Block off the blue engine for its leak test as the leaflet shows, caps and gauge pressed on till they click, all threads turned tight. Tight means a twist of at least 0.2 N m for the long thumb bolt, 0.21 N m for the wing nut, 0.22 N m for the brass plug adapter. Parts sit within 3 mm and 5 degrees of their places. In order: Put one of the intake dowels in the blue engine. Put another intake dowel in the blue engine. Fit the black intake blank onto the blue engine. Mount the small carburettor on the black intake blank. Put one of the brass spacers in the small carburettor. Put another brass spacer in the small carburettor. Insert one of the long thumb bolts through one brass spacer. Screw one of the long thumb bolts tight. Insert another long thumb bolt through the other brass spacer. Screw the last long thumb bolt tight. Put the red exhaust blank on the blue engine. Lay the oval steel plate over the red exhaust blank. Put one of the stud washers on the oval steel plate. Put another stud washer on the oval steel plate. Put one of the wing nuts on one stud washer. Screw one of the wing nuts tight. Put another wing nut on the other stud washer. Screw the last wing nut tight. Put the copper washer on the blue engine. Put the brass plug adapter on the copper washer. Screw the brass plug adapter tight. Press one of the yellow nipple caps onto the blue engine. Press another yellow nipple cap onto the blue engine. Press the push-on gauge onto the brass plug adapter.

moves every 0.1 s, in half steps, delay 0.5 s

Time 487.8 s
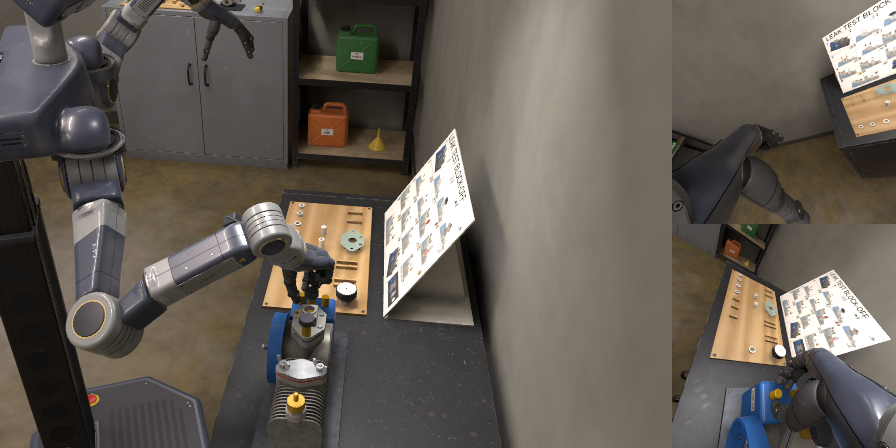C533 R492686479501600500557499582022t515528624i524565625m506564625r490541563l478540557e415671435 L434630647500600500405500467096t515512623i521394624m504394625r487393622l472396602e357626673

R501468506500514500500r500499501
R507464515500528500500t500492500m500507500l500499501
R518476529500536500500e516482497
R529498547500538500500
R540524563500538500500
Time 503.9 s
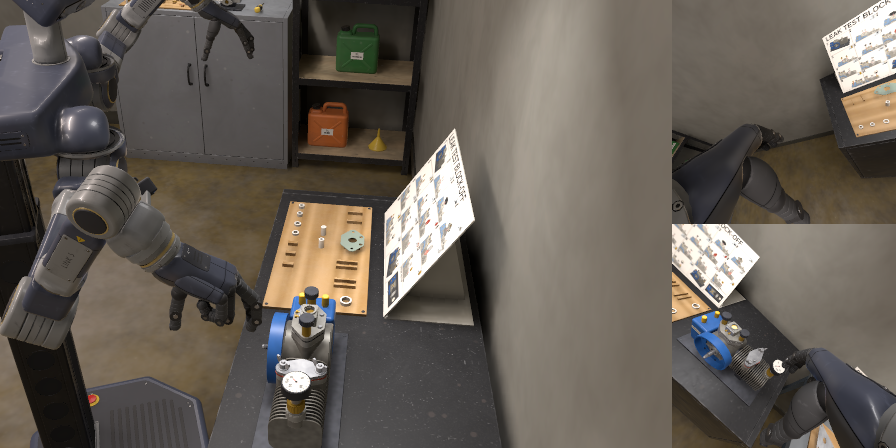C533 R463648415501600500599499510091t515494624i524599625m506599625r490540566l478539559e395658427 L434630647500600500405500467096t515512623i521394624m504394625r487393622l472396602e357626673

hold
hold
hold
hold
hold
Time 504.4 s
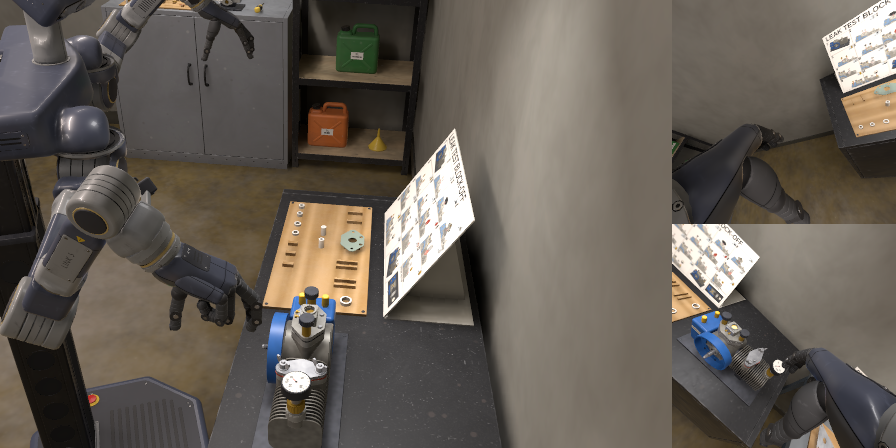C533 R463648415501600500599499510091t515494624i524599625m506599625r490540566l478539559e395658427 L434630647500600500405500467096t515512623i521394624m504394625r487393622l472396602e357626673

done
